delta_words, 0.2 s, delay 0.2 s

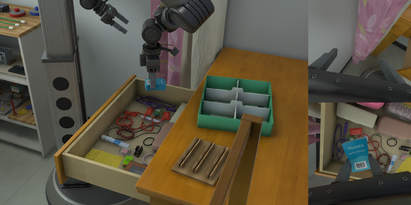R -6 726 1261, 0 100 -1, 11 -1 -99, 42. L -139 687 1736, 77 64 2, 1 2 -100, 110. Base. Camera 1526, 0 54 84, 100 0 0

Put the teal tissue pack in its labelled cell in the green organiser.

R right 59 up 39 near 51 ccw 19 close 1 L right 0 B500500500
